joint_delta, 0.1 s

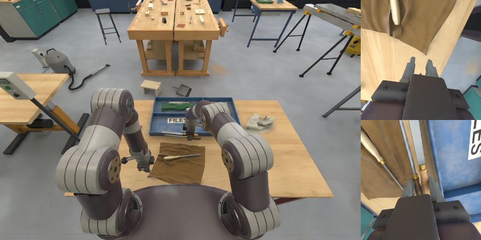R joints -16 42 50 51 0 36 -66, 499 -61 893, 1 0 -100, 99 -12 1, 40. L joints -3 22 48 115 1 -5 -88, 291 178 906, 0 0 -100, -100 0 0, 31. Torso joints 811. Base. Head 0 52. Camera 18 1 1679, 61 0 -79, 0 -100 0

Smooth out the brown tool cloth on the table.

R500500499499500501500493 L501501500499499501500500 B491499500
